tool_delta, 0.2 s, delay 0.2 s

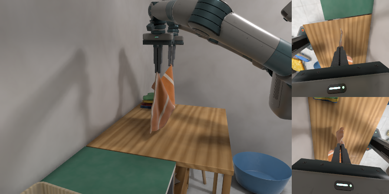R 153 126 1328, -3 99 -10, 96 0 -29, 6. L 58 125 1019, 3 99 10, -96 0 28, 2. Base. Camera 1254, 0 24 97, 100 -1 0

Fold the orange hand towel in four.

R498500500500500500498 L502500500500500500498 B500500500
